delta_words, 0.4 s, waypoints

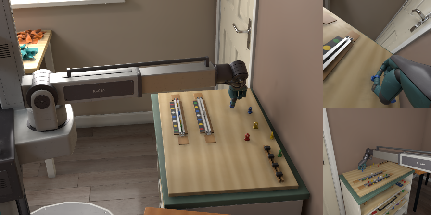R 279 974 1695, -1 100 -7, 17 7 98, 0, tips 17 40 104, 20 53 103, 7 33 79, -8 29 71, -16 30 62. Base. Camera 1793, -2 50 87, 100 3 0

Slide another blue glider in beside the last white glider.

R left 26 up 35 away 23 cw 15t502515489i503485488m500498493r500499494l501501496 B500500500
